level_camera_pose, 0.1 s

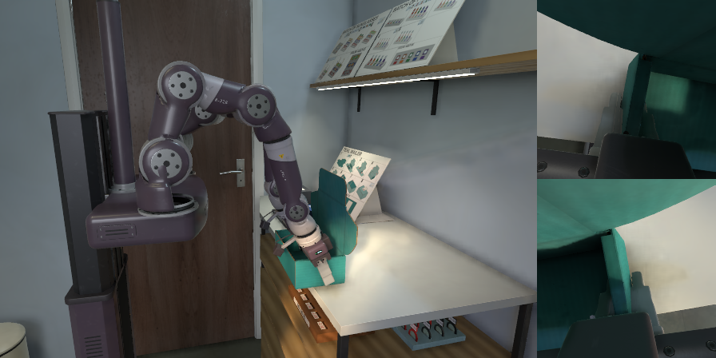R 156 460 849, 40 91 9, 21 0 -98, 14. L 111 460 1069, 40 91 9, 22 0 -98, 14. Base. Camera 1363, 0 22 98, 100 0 0
R539615462540591509521500402014 L528615517540591509522500402014 B500500500

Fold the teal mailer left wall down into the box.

R539617463541591509521500402009 L528617517541591509522500402035
